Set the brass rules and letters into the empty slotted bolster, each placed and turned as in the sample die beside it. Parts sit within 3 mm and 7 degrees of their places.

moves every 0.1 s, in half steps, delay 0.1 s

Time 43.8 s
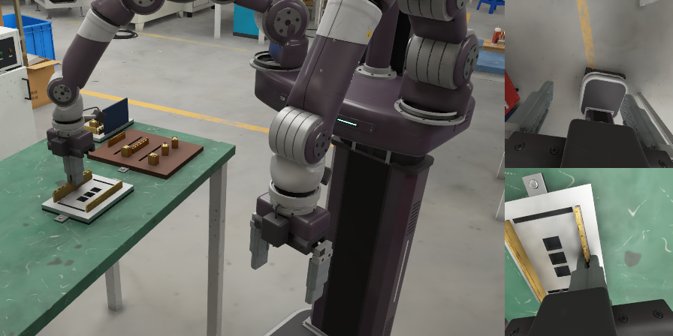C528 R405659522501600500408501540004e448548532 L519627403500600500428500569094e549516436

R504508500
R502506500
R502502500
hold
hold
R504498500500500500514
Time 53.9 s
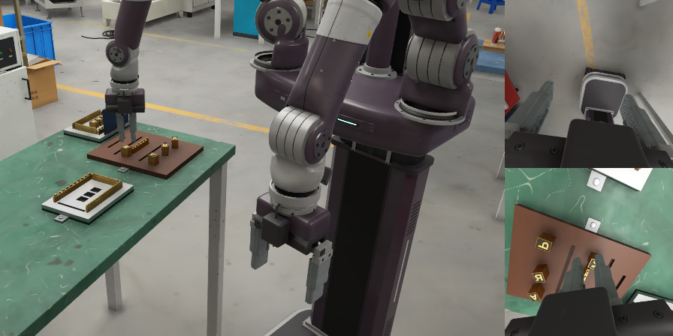C528 R429648568500600499400500500018e459528564 L519627403500600500428500569094e549516436

R518508568502560500500
R512516546502540500500
R506514526502522500500
R504506510
R504500504500502500500
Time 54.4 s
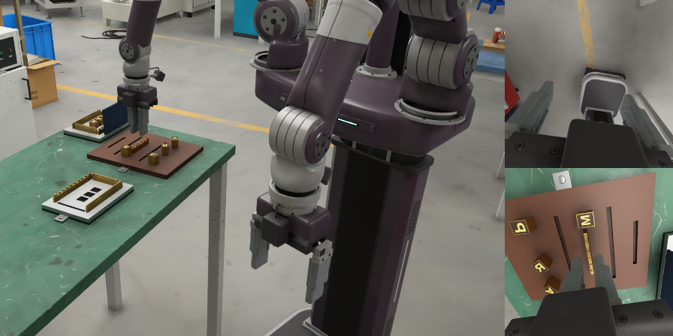C528 R432651581500600500408500539018e459531572 L519627403500600500428500569094e549516436

hold
hold
hold
R502506500
R502516500
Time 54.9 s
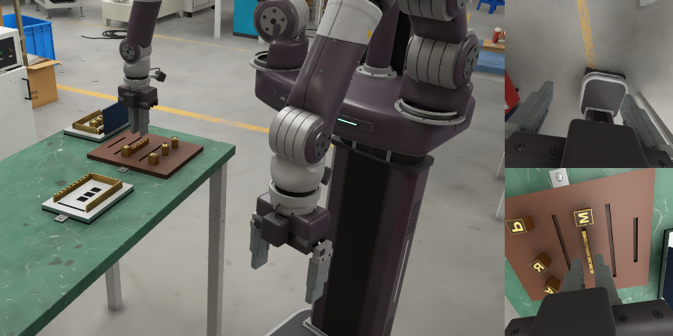C528 R432652581500600500408500539018e459532572 L519627403500600500428500569094e549516436

R504530500
R504540500
R504536500
R502522500
R502508500
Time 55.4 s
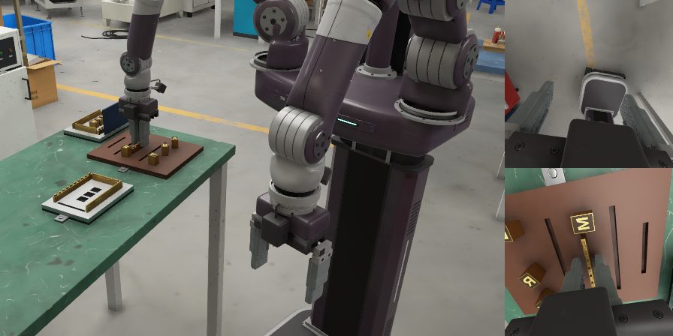C528 R432661581500600500408500539018e457539573 L519627403500600500428500569094e549516436

hold
hold
R502498500500500500482
hold
hold
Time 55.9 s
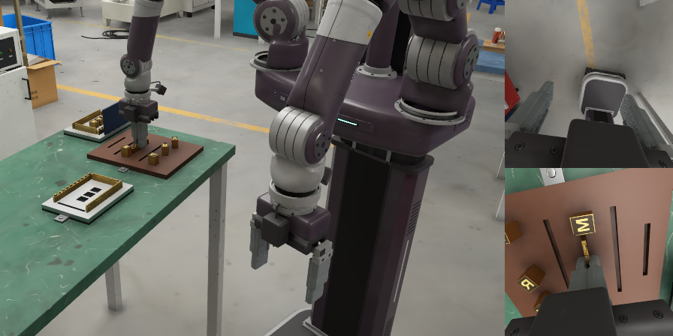C528 R432661581500600500408500539004e457539573 L519627403500600500428500569094e549516436

hold
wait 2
R502486500
R502470500
R502448500
R502432494500498500500
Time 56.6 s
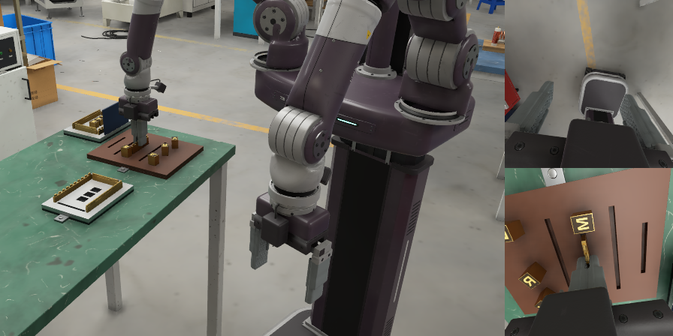C528 R432657581500600500408500539004e458534572 L519627403500600500428500569094e549516436

R496440478500488500500
R490458458500476500500
R480480432500462500500
R476492412500450498500
R472498400500444500500
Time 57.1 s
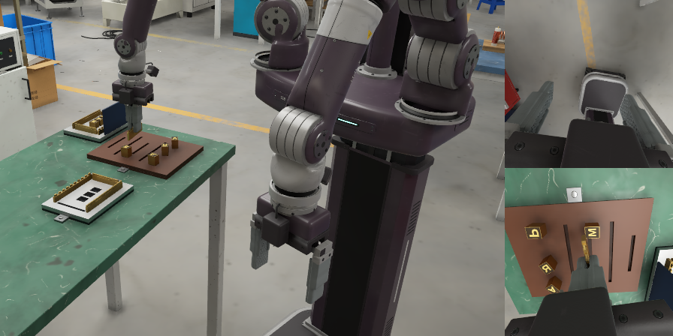C528 R429647570500600501402500519004e458527562 L519627403500600500428500569094e548516436

R472498396498442500500
R472498396498442500500
R470498394498442500500
R470496394498440502500
R472498394498440502500
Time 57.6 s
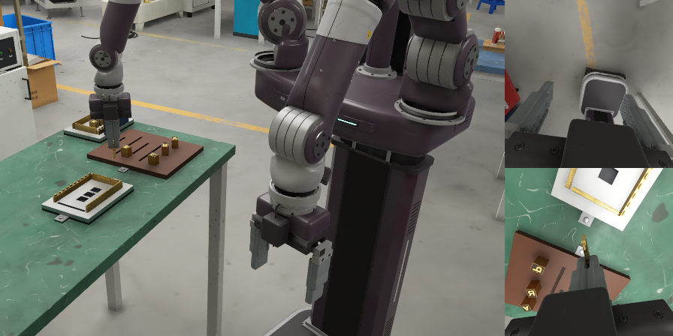C528 R421647543501600501406501467004e455529543 L519627403500600500428500569094e549516436

R470498394498442500500
R472498394498442500500
R470496394498440500500
R472498398498442500500
R476504410498450500500
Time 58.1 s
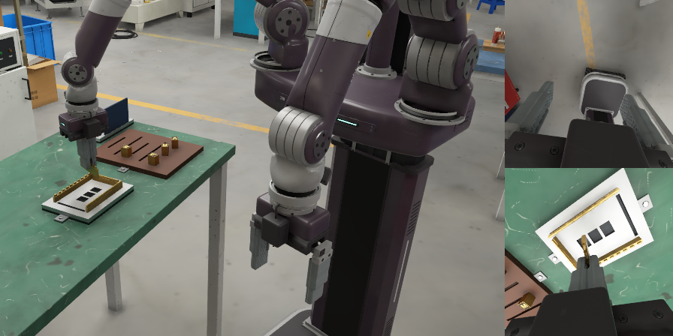C528 R414646518501600501433501426004e454534530 L519627403500600500428500569094e549516436

R480514426496458502500
R486530452498472502500
R492542474498484502500
R498540490
R500528498
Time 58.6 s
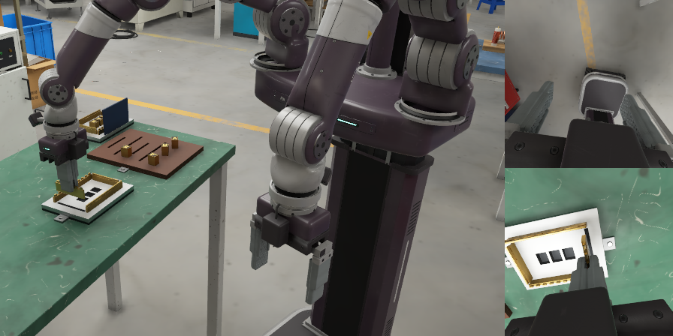C528 R409654501501600501460501408004e452546520 L519627403500600500428500569094e549516436

R502512502
R502502502500500500500
hold
hold
hold
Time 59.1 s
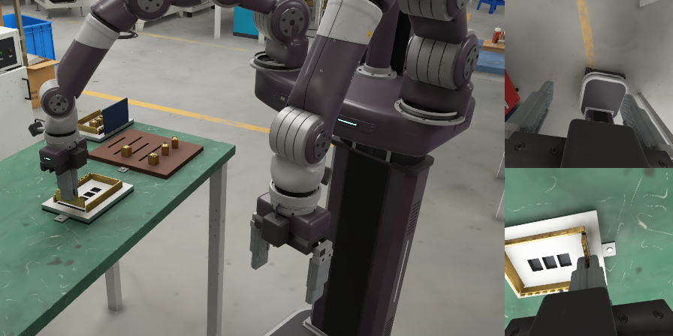C528 R409657501500600500461500408004e451548520 L519627403500600500428500569094e549516436

R502502502
R502506502
R502508502
R502508500
R502508500
R502508500
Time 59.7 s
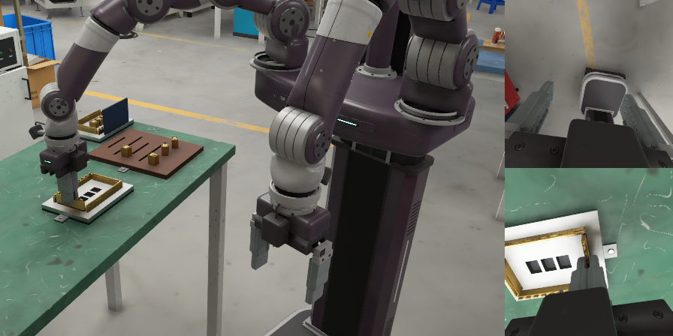C528 R409659501501600500461501408004e451550520 L519627403500600500428500569094e549516436

R502508502
R502508502
hold
hold
R502498500500500500514
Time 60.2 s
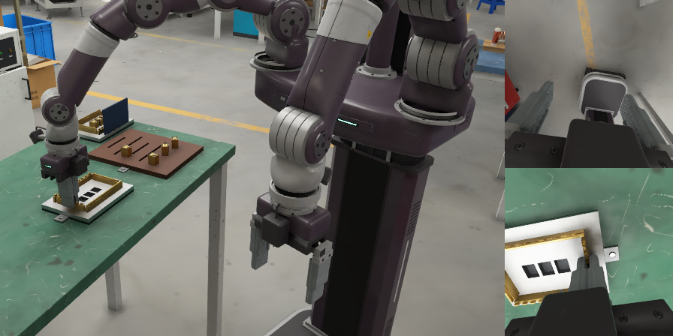C528 R409661501500600500461500408004e451552520 L519627403500600500428500569094e549516436

hold
hold
hold
R502496500
R502486500
R504472502
